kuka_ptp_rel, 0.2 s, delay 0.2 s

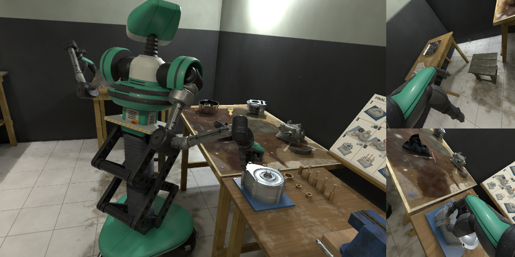R joints -31 -2 109 115 84 -104 -59, -37 -546 101, 3 0 -100, 97 -24 3, 5, tips 10 33 124, 22 60 125, 6 45 70, -10 41 62, -21 41 55. L joints 5 50 79 90 59 -115 -44, 241 677 226, 0 0 -100, -100 0 0, 96, tips 15 12 123, 21 -106 124, 4 -106 125, -13 -107 122, -28 -104 102. Torso joints 200. Base. Camera -838 -746 581, 81 44 -39, 50 -86 6

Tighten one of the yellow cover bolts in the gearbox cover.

R: GRIP(0.0)
R: SET_thumb({thumb_x 6.1, thumb_y 6.4, thumb_z -0.9})
R: SET_index({index_x -3.2, index_y -6.5, index_z -1.8})
